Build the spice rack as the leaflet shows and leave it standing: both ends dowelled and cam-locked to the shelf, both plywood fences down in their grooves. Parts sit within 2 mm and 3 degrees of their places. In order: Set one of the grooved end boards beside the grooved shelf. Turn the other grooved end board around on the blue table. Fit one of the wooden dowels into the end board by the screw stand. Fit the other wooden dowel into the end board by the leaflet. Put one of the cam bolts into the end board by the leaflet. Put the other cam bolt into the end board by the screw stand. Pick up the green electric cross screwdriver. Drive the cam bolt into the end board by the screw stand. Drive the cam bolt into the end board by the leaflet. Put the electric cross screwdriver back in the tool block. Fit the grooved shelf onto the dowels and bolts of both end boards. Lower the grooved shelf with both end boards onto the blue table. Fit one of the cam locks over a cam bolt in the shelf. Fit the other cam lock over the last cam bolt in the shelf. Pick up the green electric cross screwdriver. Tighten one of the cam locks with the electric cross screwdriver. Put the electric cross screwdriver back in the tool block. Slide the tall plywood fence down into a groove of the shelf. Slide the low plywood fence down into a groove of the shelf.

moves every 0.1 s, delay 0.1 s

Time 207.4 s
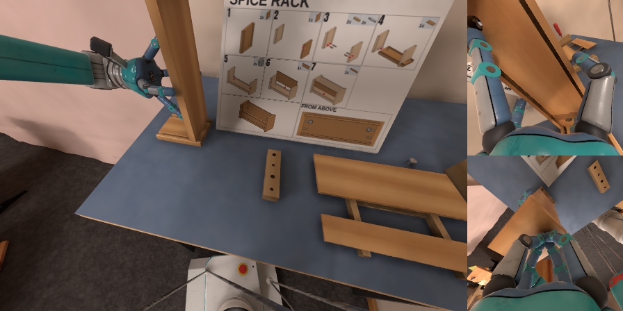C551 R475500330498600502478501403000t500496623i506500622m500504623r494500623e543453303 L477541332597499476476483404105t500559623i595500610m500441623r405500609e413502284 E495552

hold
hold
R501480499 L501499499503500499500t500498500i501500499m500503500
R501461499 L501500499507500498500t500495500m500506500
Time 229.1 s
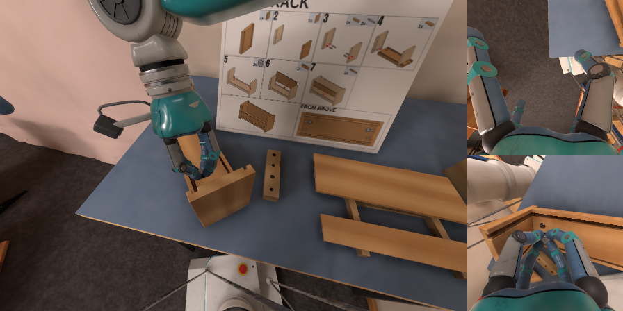C551 R487557289517592465534528590009t500489623i511500624m500512623r488500623e547489300 L421526283500600501588499548112t500563623i596500609m500437624r405500609e362446249 E495552

R502503497
R501501498500501500500
hold
R500499500
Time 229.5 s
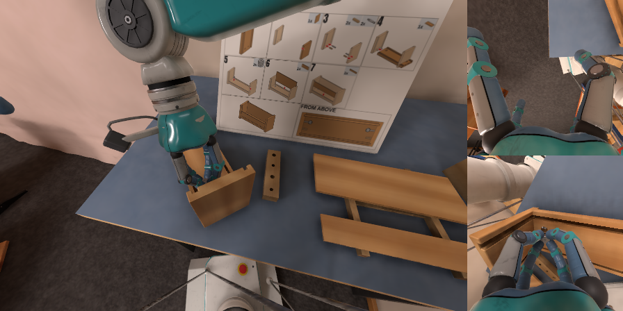C551 R488560287517592465534528590009t500489623i511500624m500512623r488500623e548489300 L421526283500600501588499548112t500563623i596500609m500437624r405500609e362446249 E495552

hold
hold
hold
R502501497501500499500
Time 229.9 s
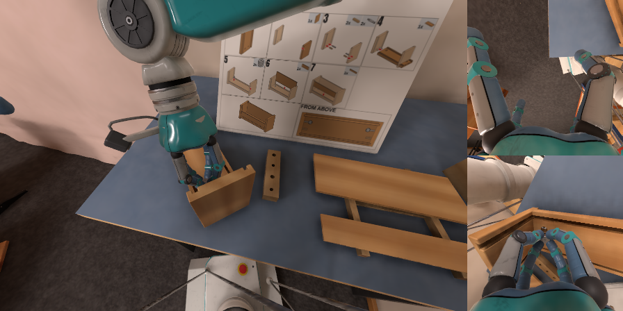C551 R488560287517592465534528590009t500489623i511500624m500512623r488500623e548489300 L421526283500600501588499548112t500563623i596500609m500437624r405500609e362446249 E495552

R504505495501501499500
R505507494501502499500
R505507495
R503505496m500490495
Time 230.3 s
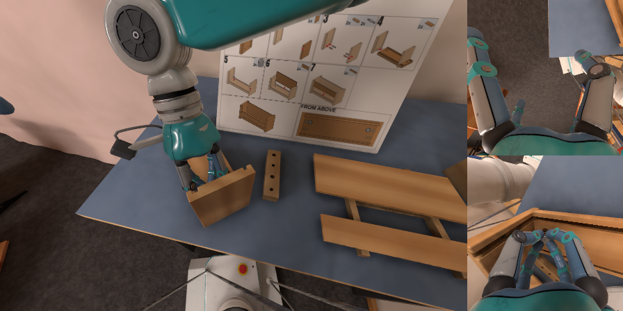C551 R489563285518592465537526589009t500489623i511500624m500512623r488500623e549490300 L421526283500600501588499548112t500563623i596500609m500437624r405500609e362446249 E495552

R501504498
R500502499
R500501499
R500501499
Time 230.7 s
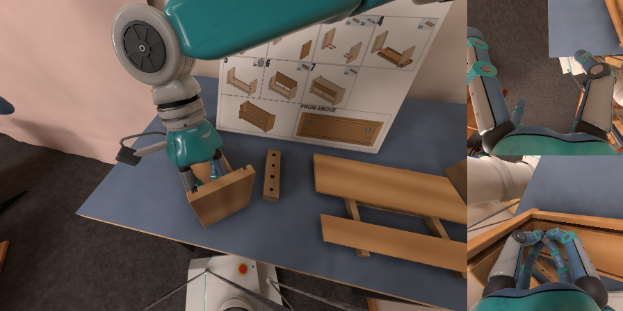C551 R490565285518592466536526589010t500489623i511500624m500512623r488500623e549492299 L421526283500600501588499548112t500563623i596500609m500437624r405500609e362446249 E495552

hold
R499499500
R499499501
hold
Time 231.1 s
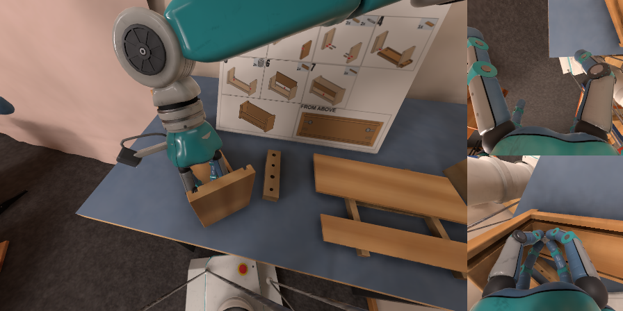C551 R490565285518592465536526589010t500489623i511500624m500512623r488500623e549492299 L421526283500600501588499548112t500563623i596500609m500437624r405500609e362446249 E495552

R500498501
hold
R500499500
hold
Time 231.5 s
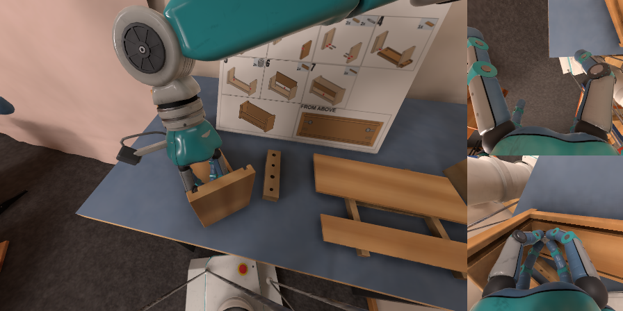C551 R490565285518592465536526589010t500489623i511500624m500512623r488500623e548492299 L421526283500600501588499548112t500563623i596500609m500437624r405500609e362446249 E495552

hold
Rt500505497i491500495m500492496r508500496
Rt500502499i497500499m500497499r503500499
Rt500499500i501500500m500501500r499500500
Rt500498500i502500500m500502500r498500500
Rt500497500i503500500m500503500r497500500
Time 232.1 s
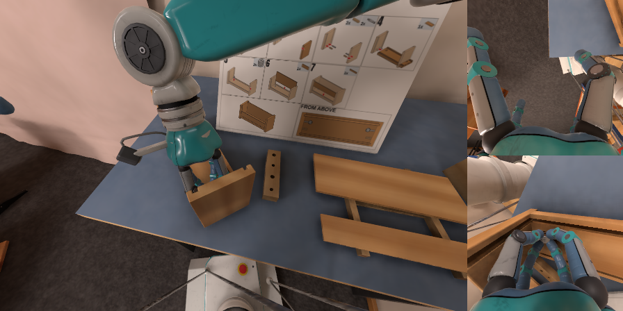C551 R489565285518592465536526589012t500487623i512500624m500513624r487500624e548492299 L421526283500600501588499548112t500563623i596500609m500437624r405500609e362446249 E495552

hold
hold
Ri502500500
hold
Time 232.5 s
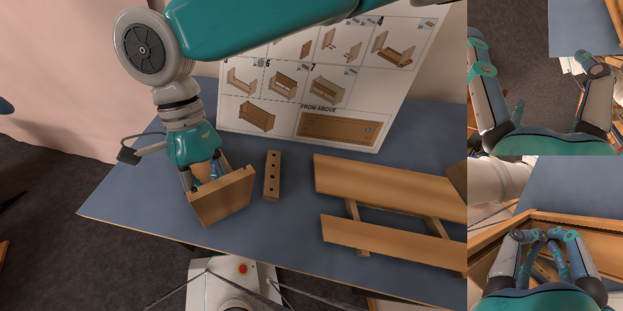C551 R489565285518592465536526589017t500485623i514500624m500515624r485500624e548492299 L421526283500600501588499548112t500563623i596500609m500437624r405500609e362446249 E495552

Rm500500499
hold
hold
hold
R500497500
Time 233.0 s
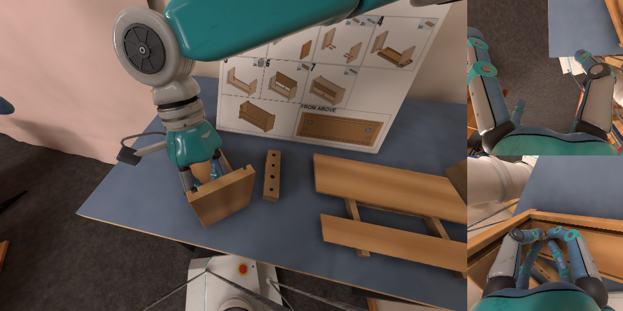C551 R489565285518592465536526589017t500485623i515500624m500515623r485500624e548492299 L421526283500600501588499548112t500563623i596500609m500437624r405500609e362446249 E495552

R499495501
R498491503
R497488505i500500499r500500499
R496485508
